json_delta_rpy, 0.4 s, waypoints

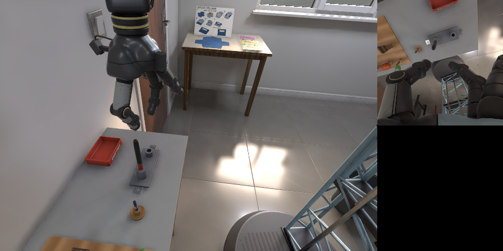R 621 -149 1088, 0 0 -100, -50 -87 0, 39, tips 0 -33 176, 30 123 159, 0 30 178, -30 123 159. Camera 551 212 1353, -8 -76 -64, -100 7 4

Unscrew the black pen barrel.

{"arm": {"position": {"x": 13.4, "y": 10.5, "z": -20.8}, "rotation": {"roll": -0.1, "pitch": -0.1, "yaw": -37.2}, "thumb": {"thumb_x": 0.0, "thumb_y": -0.2, "thumb_z": -0.3}, "index": {"index_x": 0.0, "index_y": 1.9, "index_z": -1.8}, "middle": {"middle_x": 0.0, "middle_y": 0.4, "middle_z": 0.1}, "ring": {"ring_x": 0.0, "ring_y": 1.9, "ring_z": -1.8}}}
